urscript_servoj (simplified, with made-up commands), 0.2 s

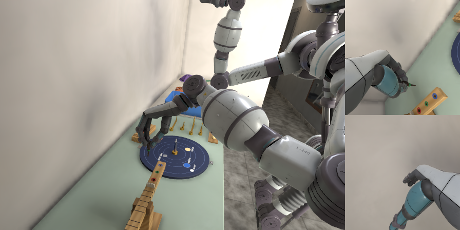R joints 76 12 -5 128 11 -94 97, 705 -168 789, 76 65 -6, 65 -76 5, 119, tips 21 -14 152, 30 130 154, 6 130 155. L joints 50 61 -36 119 25 -80 30, 677 408 234, 11 42 -90, -99 10 -7, 2, tips 21 -46 152, 33 -69 155, 9 -69 154. Torso joints 512. Base. Camera 484 997 624, 18 -90 -41, -97 -24 10
right: servoj([1.3227, 0.2035, -0.0829, 2.2393, 0.1896, -1.6490, 1.6899])
right: rq_move(0)
right: set_thumb([0.021, -0.014, 0.152])
right: set_index([0.030, 0.130, 0.154])
right: set_middle([0.006, 0.130, 0.155])
left: servoj([0.8676, 1.0696, -0.6207, 2.0835, 0.4442, -1.3948, 0.5196])
left: rq_move(250)
left: set_thumb([0.021, -0.046, 0.152])
left: set_index([0.033, -0.069, 0.155])
left: set_middle([0.009, -0.069, 0.154])
set_torso([0.512])
set_base([0.000, 0.000, 0.0000])

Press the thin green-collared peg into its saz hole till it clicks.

right: servoj([1.3199, 0.2039, -0.0829, 2.2379, 0.1885, -1.6471, 1.6898])
left: servoj([0.8173, 1.1190, -0.6160, 2.1323, 0.4179, -1.4516, 0.6243])
left: rq_move(254)
left: set_thumb([0.025, -0.068, 0.144])
left: set_index([0.030, -0.055, 0.149])
left: set_middle([0.008, -0.060, 0.149])
